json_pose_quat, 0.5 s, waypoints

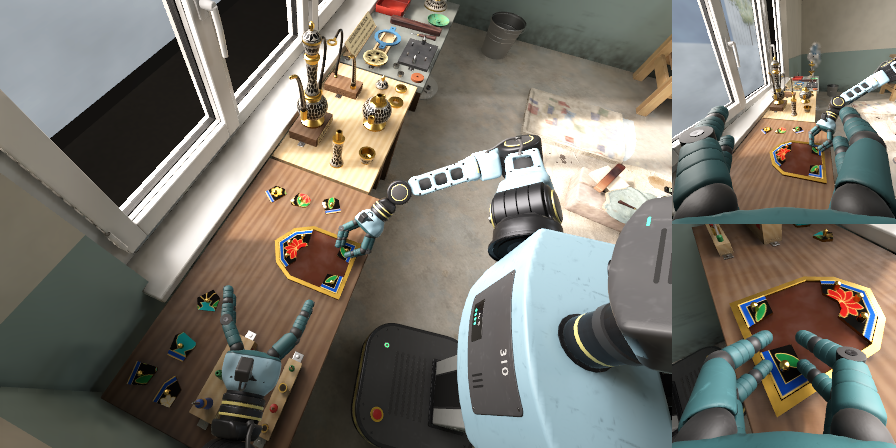R 377 -258 37, 48 65 -59, 80 -60 0, 23, tips 19 -19 131, 19 20 131, -19 23 131, -19 -21 131. L 475 20 339, 10 -99 -7, -99 -9 -8, 112, tips 19 66 131, 19 -66 131, -19 -66 131, -19 66 131. Base. Camera 362 142 869, 7 -49 -87, -97 -23 6
{"right": {"position": [0.377, -0.258, 0.037], "rotation": [0.204, -0.798, -0.398, -0.404], "gripper": 0.023, "thumb": [0.019, -0.019, 0.131], "index": [0.019, 0.020, 0.131], "middle": [-0.019, 0.023, 0.131], "ring": [-0.019, -0.021, 0.131]}, "left": {"position": [0.475, 0.020, 0.339], "rotation": [0.437, 0.523, -0.512, 0.523], "gripper": 0.112, "thumb": [0.019, 0.066, 0.131], "index": [0.019, -0.066, 0.131], "middle": [-0.019, -0.066, 0.131], "ring": [-0.019, 0.066, 0.131]}, "base": [0.000, 0.000, 0.000]}

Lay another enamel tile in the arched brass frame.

{"right": {"position": [0.398, -0.294, 0.079], "rotation": [0.175, -0.824, -0.347, -0.413], "gripper": 0.029, "thumb": [0.019, -0.022, 0.131], "index": [0.019, 0.023, 0.131], "middle": [-0.019, 0.022, 0.131], "ring": [-0.019, -0.024, 0.131]}}
